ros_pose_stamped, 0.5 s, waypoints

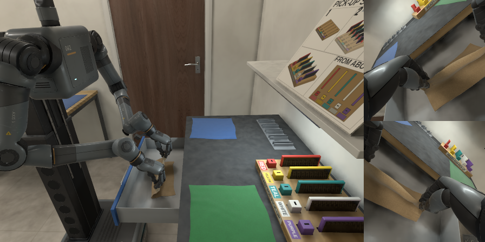R 411 -160 760, 1 1 -100, 100 -1 1, 0, tips 17 40 124, 24 53 125, 6 52 127, -13 47 121. L 419 32 761, 1 0 -100, -100 1 -1, 0, tips 16 -40 125, 24 -55 126, 6 -54 127, -13 -47 121. Base. Camera 577 -812 1379, -6 89 -45, 100 4 -5
right_pose: {position: {x: 0.4114, y: -0.1602, z: 0.7602}, orientation: {x: 0.709, y: 0.705, z: 0.006, w: 0.001}}
right_gripper: {position: 0.0000}
right_thumb: {thumb_x: 0.0168, thumb_y: 0.0401, thumb_z: 0.1244}
right_index: {index_x: 0.0240, index_y: 0.0526, index_z: 0.1253}
right_middle: {middle_x: 0.0056, middle_y: 0.0523, middle_z: 0.1266}
right_ring: {ring_x: -0.0126, ring_y: 0.0474, ring_z: 0.1213}
left_pose: {position: {x: 0.4190, y: 0.0324, z: 0.7609}, orientation: {x: -0.705, y: 0.709, z: -0.001, w: 0.002}}
left_gripper: {position: 0.0000}
left_thumb: {thumb_x: 0.0160, thumb_y: -0.0404, thumb_z: 0.1250}
left_index: {index_x: 0.0241, index_y: -0.0548, index_z: 0.1258}
left_middle: {middle_x: 0.0056, middle_y: -0.0540, middle_z: 0.1269}
left_ring: {ring_x: -0.0126, ring_y: -0.0472, ring_z: 0.1213}
base: {forward: 0.0000, left: 0.0000, turn_left: 0.000}

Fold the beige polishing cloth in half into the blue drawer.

right_pose: {position: {x: 0.4137, y: -0.1610, z: 0.7792}, orientation: {x: 0.713, y: 0.702, z: 0.005, w: 0.004}}
right_thumb: {thumb_x: 0.0223, thumb_y: 0.0765, thumb_z: 0.1051}
right_index: {index_x: 0.0217, index_y: 0.0313, index_z: 0.1148}
right_middle: {middle_x: 0.0056, middle_y: 0.0376, middle_z: 0.1183}
right_ring: {ring_x: -0.0122, ring_y: 0.0481, ring_z: 0.1212}
left_pose: {position: {x: 0.4188, y: 0.0320, z: 0.7787}, orientation: {x: -0.705, y: 0.709, z: -0.001, w: 0.002}}
left_thumb: {thumb_x: 0.0221, thumb_y: -0.0802, thumb_z: 0.1056}
left_index: {index_x: 0.0220, index_y: -0.0318, index_z: 0.1146}
left_middle: {middle_x: 0.0056, middle_y: -0.0388, middle_z: 0.1183}
left_ring: {ring_x: -0.0127, ring_y: -0.0471, ring_z: 0.1213}
